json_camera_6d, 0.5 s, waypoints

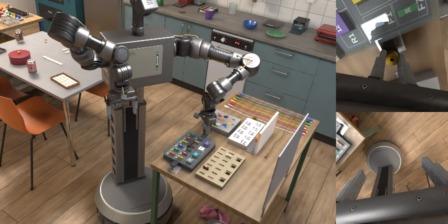R -210 7 1557, -6 83 55, -90 19 -38, 110. L 214 109 1922, -6 83 55, -32 -54 78, 23. Base. Camera 1169, 6 -83 -55
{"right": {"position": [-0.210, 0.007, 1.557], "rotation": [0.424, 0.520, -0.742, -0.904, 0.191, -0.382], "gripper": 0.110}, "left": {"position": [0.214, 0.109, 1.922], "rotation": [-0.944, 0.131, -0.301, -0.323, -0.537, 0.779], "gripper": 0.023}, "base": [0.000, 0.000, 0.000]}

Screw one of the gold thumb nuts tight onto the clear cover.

{"right": {"position": [-0.210, 0.007, 1.556], "rotation": [0.424, 0.520, -0.742, -0.904, 0.191, -0.383], "gripper": 0.110}, "left": {"position": [0.214, 0.110, 1.923], "rotation": [-0.864, -0.320, 0.388, 0.499, -0.446, 0.743], "gripper": 0.000}, "base": [0.000, 0.000, -0.001]}
